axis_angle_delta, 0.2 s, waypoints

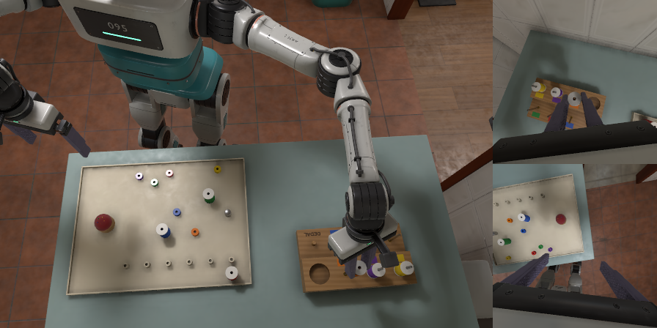R 435 -68 243, 0 0 -100, 0 -100 0, 128. L 526 668 172, 26 23 -94, 67 -75 0, 31. Base. Camera 691 455 1030, -37 -10 -92, -25 97 0

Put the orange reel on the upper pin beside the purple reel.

right position: 0.0 0.0 0.0
left position: 0.0 -0.1 -0.2; rotation: -0.18 0.68 0.71 0.7; gripper: 2.6
